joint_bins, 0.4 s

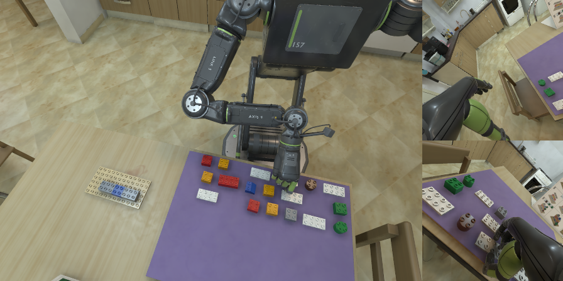R joints 45 24 -75 115 12 -94 77, 419 -32 8, 2 -1 -100, 100 0 2, 15, tips 17 26 106, 17 68 107, 6 44 67, -10 41 60, -21 40 55. L joints 84 67 -55 120 74 -93 48, 446 286 304, 0 -1 -100, -100 0 0, 96, tips 15 12 123, 21 -106 124, 4 -106 125, -13 -107 122, -28 -104 102. Torso joints 360. Base. Camera 746 -231 738, -53 -7 -85, -11 99 -1

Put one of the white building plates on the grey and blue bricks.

136 134 140 144 142 113 122 0 128 130 127 128 127 127 128 128 128 128 129 127 128 128 128 128 128 128 129 128 128 128 255 128 128 128 128 128 128 128 128 128 128 128 128 128 128 128 128 128 128 128
